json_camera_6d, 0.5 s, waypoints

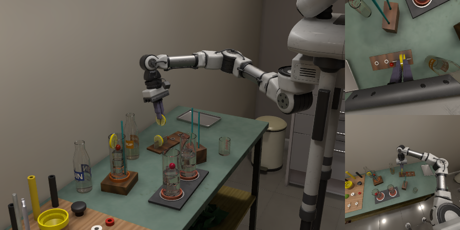R -49 3 1790, 20 95 24, -60 31 -74, 6. Base. Camera 1701, -1 -92 -39
{"arm": {"position": [-0.049, 0.003, 1.790], "rotation": [0.775, -0.004, -0.632, -0.601, 0.306, -0.738], "gripper": 0.006}, "base": [0.000, 0.000, 0.000]}

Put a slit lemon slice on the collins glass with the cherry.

{"arm": {"position": [-0.030, -0.035, 1.646], "rotation": [0.747, -0.001, -0.665, -0.634, 0.299, -0.713], "gripper": 0.007}, "base": [0.000, 0.000, 0.000]}
